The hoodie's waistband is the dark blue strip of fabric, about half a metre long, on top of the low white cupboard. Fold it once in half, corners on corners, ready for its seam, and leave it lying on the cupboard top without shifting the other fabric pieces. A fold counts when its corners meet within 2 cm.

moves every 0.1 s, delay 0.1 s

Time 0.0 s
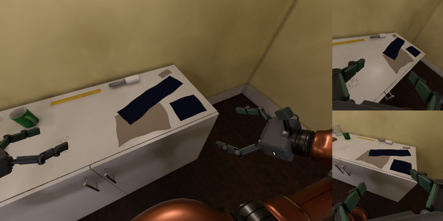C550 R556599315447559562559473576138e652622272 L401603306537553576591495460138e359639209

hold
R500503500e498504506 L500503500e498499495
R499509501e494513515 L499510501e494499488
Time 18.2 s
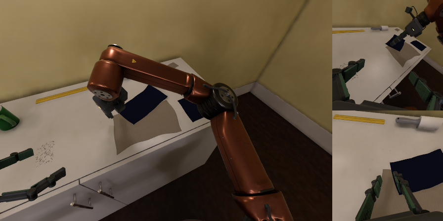C550 R447608342474589537566489574050e545578327 L412599284537553576591495460138e361622174

R537451497500500500540
R539457498500500500540e530476495
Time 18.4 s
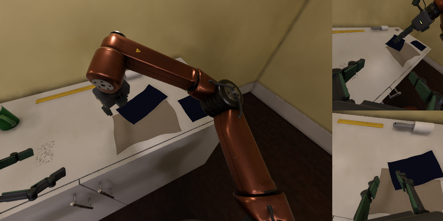C550 R452599342474589537567489574068e549574327 L412600284537553576591495460138e361622174

R538463498500500500540e534473493 Le501499500
R534470498500500500540e531475492
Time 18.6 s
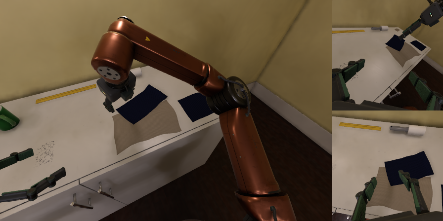C550 R458593342474589537566489574086e554571326 L412600284537553576591495460138e361622174

R529478498500500500540e525485495
R518487499500500499539
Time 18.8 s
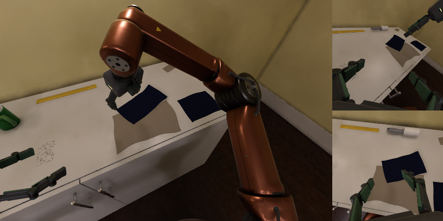C550 R464588342473589537566489574104e559568325 L411600285537553576591495460138e361623175

hold
R503496499
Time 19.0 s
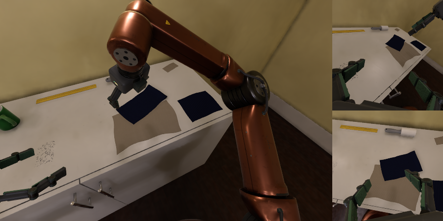C550 R467586341474589537566489574122e561567324 L411600285537553576591495460138e361623174

hold
hold
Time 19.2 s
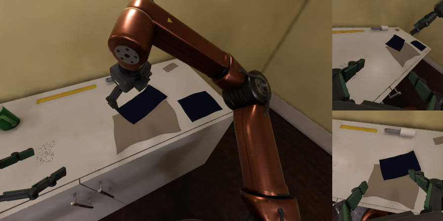C550 R467585341474589537566489574138e561567325 L411600285537553576591495460138e361623175

hold
hold
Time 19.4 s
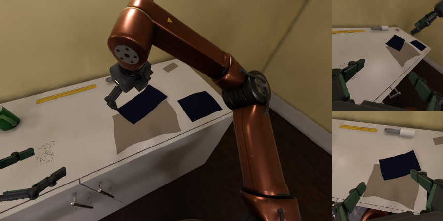C550 R467585341474589537566489574138e560567324 L411600285537553576591495460138e361623174

hold
hold
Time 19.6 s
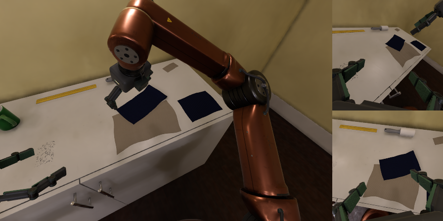C550 R467585341474589537566489574138e560567325 L411600285537553576591495460138e361623175

hold
hold
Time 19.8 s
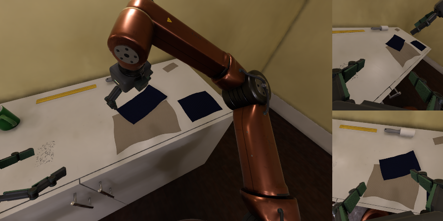C550 R467585341474589537566489574138e560567325 L411600285537553576591495460138e361623174

hold
hold
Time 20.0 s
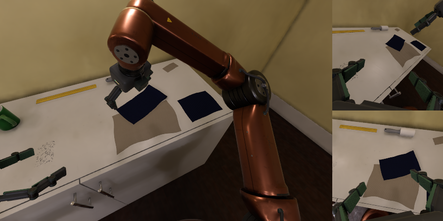C550 R467585341474589537566489574138e560567325 L411600285537553576591495460138e361623174

done
